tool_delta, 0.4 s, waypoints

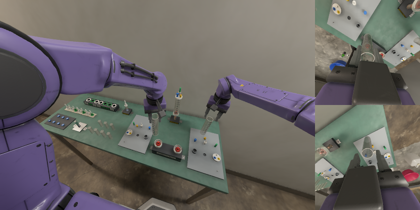R 312 460 401, 0 100 0, 85 0 -53, 50. L -12 415 342, 0 100 1, 99 0 14, 36. Base. Camera 644, 0 68 73, 100 0 0

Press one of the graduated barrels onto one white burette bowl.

R500500500 L460506491500500458489 B500500500
